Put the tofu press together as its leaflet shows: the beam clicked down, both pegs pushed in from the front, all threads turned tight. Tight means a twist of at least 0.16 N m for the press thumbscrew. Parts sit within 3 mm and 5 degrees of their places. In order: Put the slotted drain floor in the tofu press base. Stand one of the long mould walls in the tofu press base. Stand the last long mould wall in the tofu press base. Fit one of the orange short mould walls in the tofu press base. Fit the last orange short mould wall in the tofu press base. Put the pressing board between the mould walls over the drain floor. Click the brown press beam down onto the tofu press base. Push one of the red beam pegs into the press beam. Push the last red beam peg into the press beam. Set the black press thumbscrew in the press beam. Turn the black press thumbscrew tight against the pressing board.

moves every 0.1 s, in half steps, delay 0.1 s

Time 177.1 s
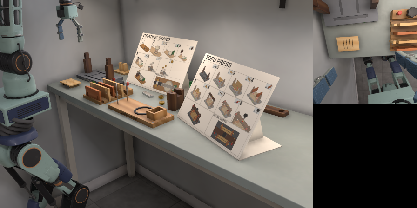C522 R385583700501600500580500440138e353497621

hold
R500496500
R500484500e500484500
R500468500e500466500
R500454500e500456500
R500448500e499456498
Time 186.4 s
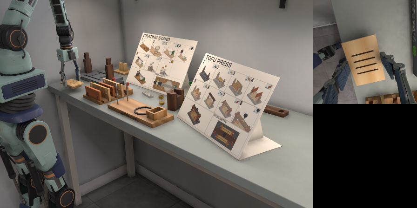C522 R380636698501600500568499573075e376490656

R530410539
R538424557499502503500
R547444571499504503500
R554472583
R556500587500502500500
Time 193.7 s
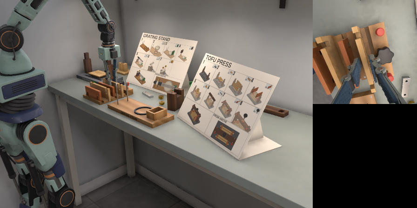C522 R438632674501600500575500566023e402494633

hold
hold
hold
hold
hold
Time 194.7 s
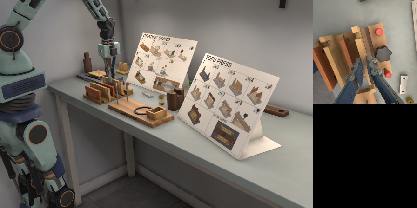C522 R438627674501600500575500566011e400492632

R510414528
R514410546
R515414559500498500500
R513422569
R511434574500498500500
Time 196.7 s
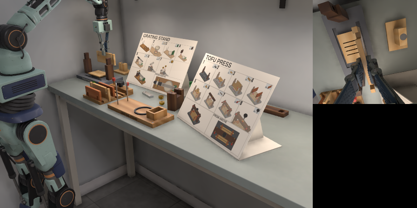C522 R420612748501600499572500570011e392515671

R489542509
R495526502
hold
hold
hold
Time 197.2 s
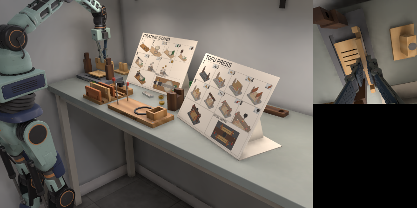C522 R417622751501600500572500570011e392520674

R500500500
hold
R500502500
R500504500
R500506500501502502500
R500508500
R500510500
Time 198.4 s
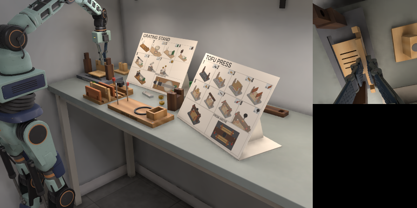C522 R417626751500600500572500569011e392522675

R500510500
R500510500
R500510500
R500510500
R500510500
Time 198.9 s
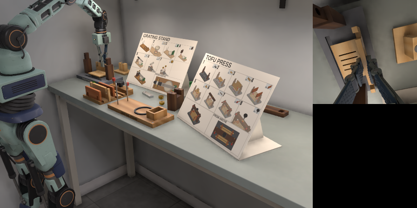C522 R417629751500600500572500569011e393523676

R500510500
R499508498
R500500500500500500500
hold
hold
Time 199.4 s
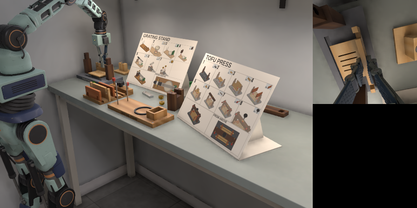C522 R417629751500600500572500569011e392523676

hold
hold
hold
R500500500500500500510
hold
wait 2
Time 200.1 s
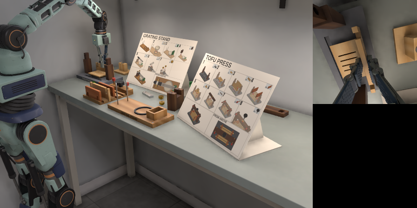C522 R417629751500600500572500569020e393523676

R502498499
R500484500
R498466496
R494450485
R490444467
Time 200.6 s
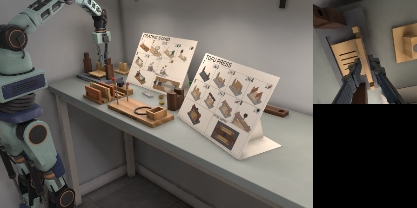C522 R417626751501600500572500569021e392521675

R484452439
R479468413500500500503
R482480399
R487488396
R493496394499502503500
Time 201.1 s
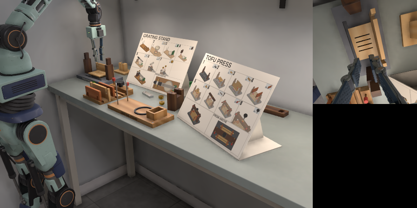C522 R413615733501600501572498569024e390502661

R499498393
R504498395498502501500
R509500396
R513504394
R518504396498502501500
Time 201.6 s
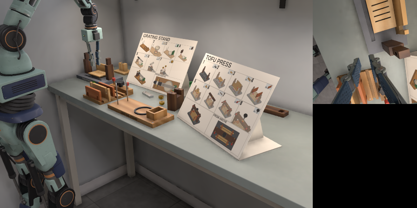C522 R413615705501600501573499568024e387488643

R520506397
R523508398
R526510399
R527514403498502501500
R525520413
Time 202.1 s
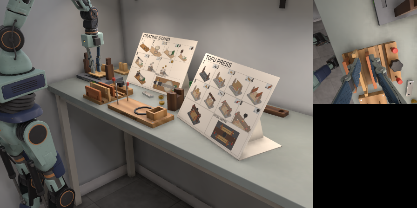C522 R419617677501600501574499567024e385482629

R520526432
R514528457
R507526475
R503514492
hold
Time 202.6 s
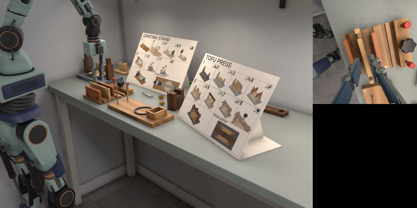C522 R423624661500600500575500567024e389482624

hold
R500500500
R500502500
R500510500499500498500
R500520500
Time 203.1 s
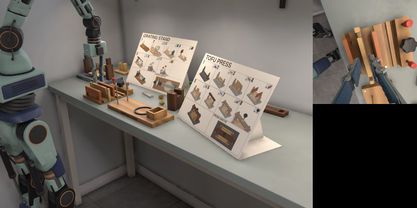C522 R424624660500600500575500567024e390483624

R500530500
R502532499
R502528499
R500520500
R499510498
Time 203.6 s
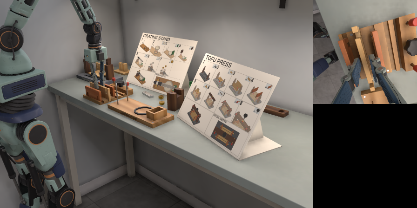C522 R424632660501600500575500567024e394486628

hold
R500500500
R500500500498500501476
hold
R501500502500500500500
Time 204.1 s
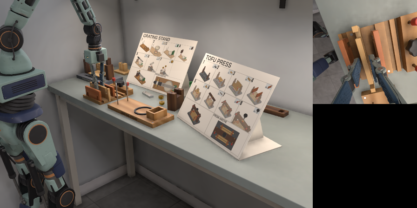C522 R424633660501600499574500567022e395487629

hold
hold
hold
R500498500
R500484500
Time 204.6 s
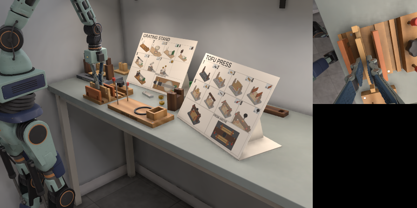C522 R424633660501600499574500567011e395487629

R500464500
R499442503
R498428510
R497418528
R491414545
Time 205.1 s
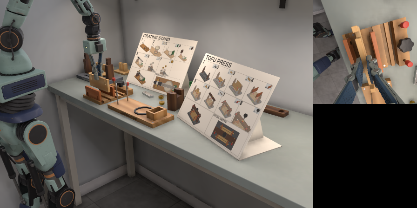C522 R423619662501600499575500567011e387481624

R482424564500498500500
R474440579
R469458594501498502500
R466476598501498502500
R465492599
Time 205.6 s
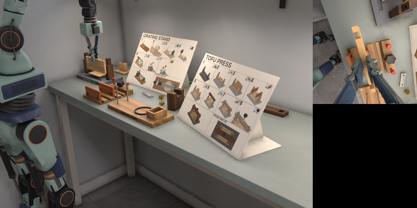C522 R417602682501600499574500568011e378477625

R462502597
R463512599502498499500
R465520599
R468528597503498501500
R470534596503498501500
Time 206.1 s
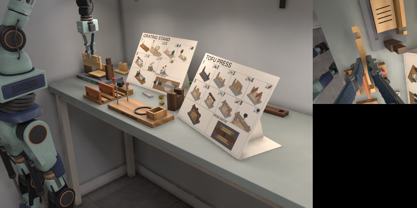C522 R408604709501600499573500569011e382484640

R474542594
R477546587502498499500
R482550573
R488550558
R494542536
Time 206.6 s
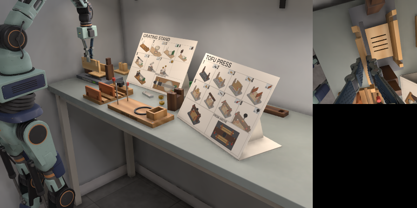C522 R401616732501600499572500570011e386498659

R498530516
R498516505
hold
hold
hold
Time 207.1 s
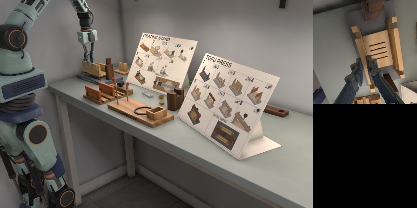C522 R400622735501600500572499570011e387503665

hold
R501502497
R503504497
R503508497
R502510499
R500512500
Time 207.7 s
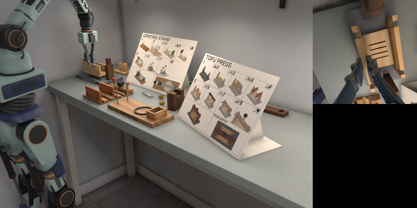C522 R401623735501600500572499570011e387503665

R498510501
R500510500
R500510500500502500500
R500510500
R500510500
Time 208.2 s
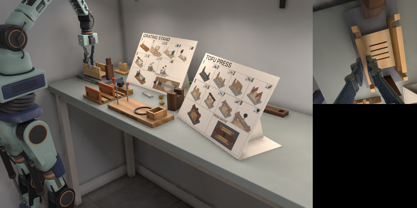C522 R401626735501600500572500569011e387505666

R502510499
R500510500
R500510500
R500510500
R500512500
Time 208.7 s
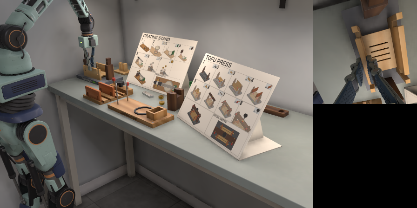C522 R401629735501600500572500569011e388506667

R500510500
R500500500
hold
hold
hold
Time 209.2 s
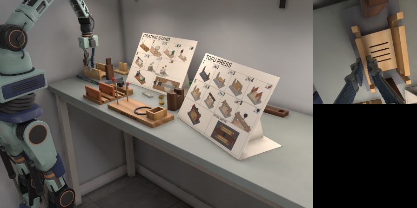C522 R401630735501600500572500569011e388507667

hold
hold
R500500500500500500510
hold
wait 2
R500496500
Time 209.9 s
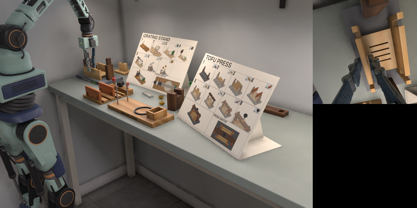C522 R401630735501600500572499569021e388507667

R500482500
R500464496
R504450483
R505444463
R512454433
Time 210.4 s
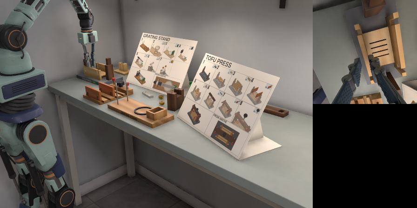C522 R401621732501600500572499569021e387502664

R515474410500500500505
R519488398
R520494395498502501500
R521498395
R521500395498502501500
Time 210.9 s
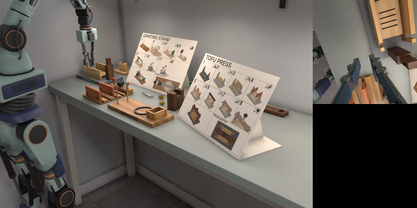C522 R406616707501600500573499569026e385489647

R521502395
R522504396498502501500
R522504396
R521504395498502501500
R519508393
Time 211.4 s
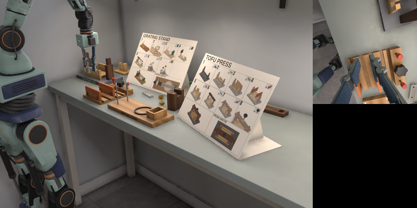C522 R412617679501600500574499567026e383481631

R518512401
R517518414
R512524427498502501500
R508526453
R503522477
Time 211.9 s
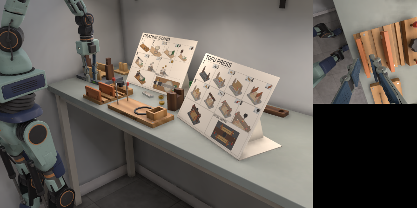C522 R416622655500600500575500567026e383479621

R501514493
hold
hold
R500500500
R500512500
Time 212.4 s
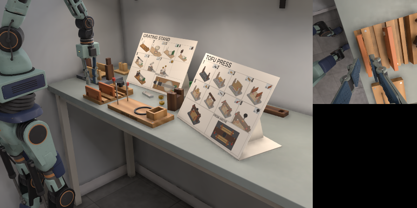C522 R416624654500600499575500567026e385480621

R500524500
R501534502
R500538500499500498500
R500532500
R500524500
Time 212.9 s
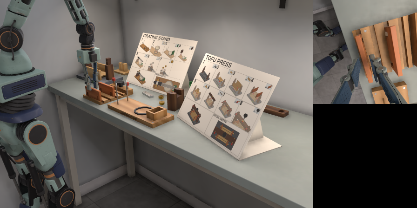C522 R416632654501600499575500567026e390483625

R502514499
hold
hold
R498498501500500500474
hold
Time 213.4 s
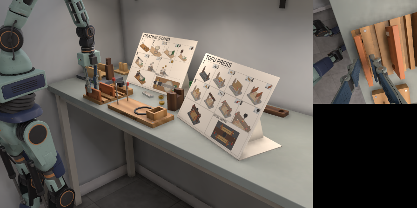C522 R416634654501600499575500567026e392485627

hold
hold
hold
hold
R500498500
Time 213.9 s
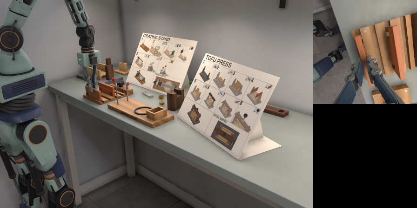C522 R416634654501600499575500567011e392485627

R500484500
R500466500
R498446505
R495432513500504500500
R487426530500514500500
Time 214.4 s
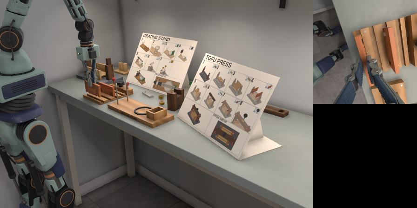C522 R416625654501600499575500566011e387481623

R481426546501524502500
R479440553501532502500
R481456552501536502500
R485466550501536502500
R486470552500536500500
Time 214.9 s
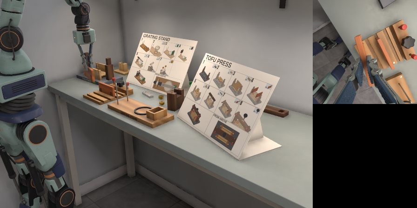C522 R411609666501600499590499545011e373475621

R487474554500536500500
R490476557500536500500
R493480560503536501500
R495484559503536501500
R496486561500536500500
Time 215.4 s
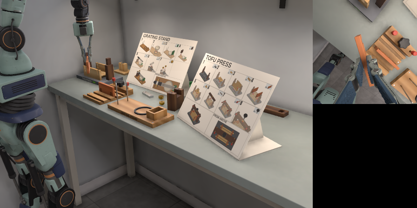C522 R408602682501600500599499512011e371475626

R499490564500536500500
R503494562502536499500
R505494561502536499500
R508496562502536499500
R509500561500536500500
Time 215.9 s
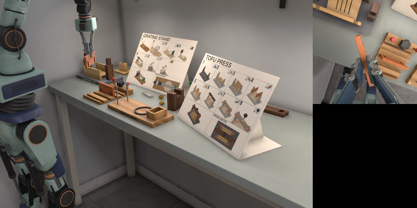C522 R409600698501600500598499478011e375479635

R513506560500536500500
R515508559502536499500
R518508560502536499500
R519512559502536499500
R525518561502536499500
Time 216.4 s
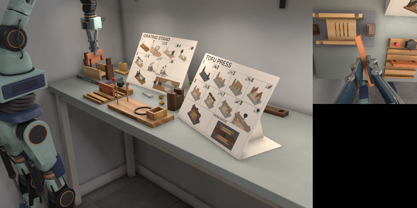C522 R413601715501600499584499446011e379486647

R528526564502534499500
R527534562502526499500
R524538550502514499500
R519536533502506499500
R510530518
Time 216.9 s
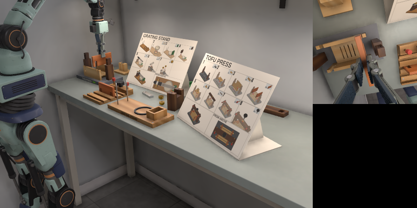C522 R419609730500600499570499428011e384498661

R502516505
hold
hold
hold
hold
R504502498
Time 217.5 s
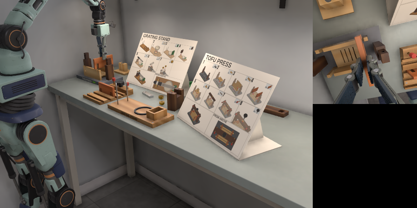C522 R420613731501600500570499428011e386501663

R506504499499500498500
R506508499
R500510500
R499512498e508504499
R500512500
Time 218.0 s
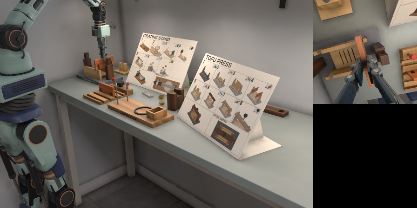C522 R421614731502600499570498428011e386502664

R502512499
R500510500
R500510500
R500510500
R500510500
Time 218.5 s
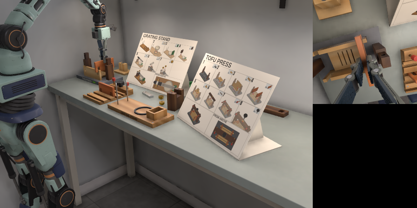C522 R421617731502600499570498428011e387503664

R500512500
R500512500
R498512501
R498510501
R500510500
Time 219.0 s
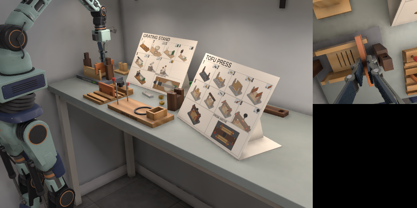C522 R421621731502600499570499428011e388504665

R500510500
R500512500
R500512500
R500512500
R500512500
